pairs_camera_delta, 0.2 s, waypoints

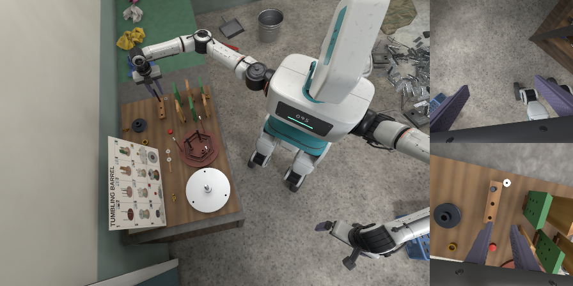R -310 -272 1200, 11 40 91, 96 -28 1, 34. L 444 351 812, 9 40 91, -83 -47 29, 128. Base. Camera 1163, -10 -40 -91

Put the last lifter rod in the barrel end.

R: position x=-30 y=-31 z=+21 rotation rx=+0.6 ry=+0.1 rz=+2.1 grip=+1 | L: position x=+0 y=+0 z=+0 rotation rx=+0.0 ry=+0.1 rz=+0.0 | base forward=+0 left=+0 turn_left=+0.0
